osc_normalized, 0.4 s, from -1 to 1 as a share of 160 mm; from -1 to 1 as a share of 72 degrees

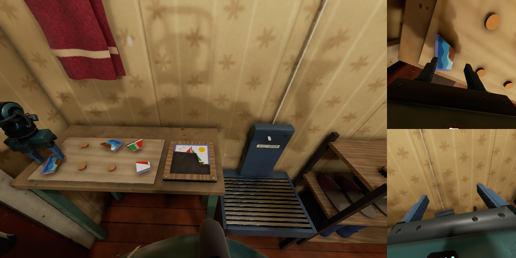R 360 -427 1266, 99 -12 -7, -12 -99 9, 110. L 422 587 843, 2 0 -100, 29 -96 1, 61. Base. Head 6 40. Camera 114 9 1291, 76 8 -64, 10 -100 0

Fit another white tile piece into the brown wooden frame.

[0.000, 0.000, 0.000, 0.000, 0.000, 0.000, -1.00, -0.014, 0.082, -0.045, -0.003, 0.015, 0.038, -0.10, 0.000, 0.000, 0.000, 0.000, 0.000]
